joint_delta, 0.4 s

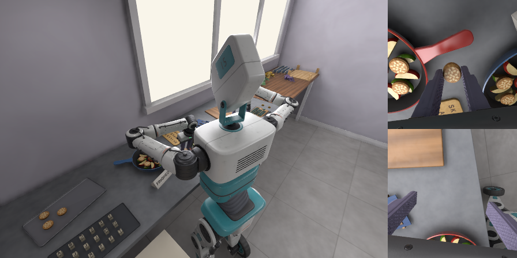R joints 88 80 -72 108 -86 105 126, 389 -423 1038, 1 0 -100, -99 13 -1, 128. L joints 87 23 -90 121 71 -93 -83, 392 48 950, 28 2 -96, 0 100 2, 33. Torso joints 389. Base. Camera -372 480 1718, 69 -45 -57, -55 -84 0

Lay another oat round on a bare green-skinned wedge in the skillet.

R499501500500500499499500 L497289489397495494559498 B500500500
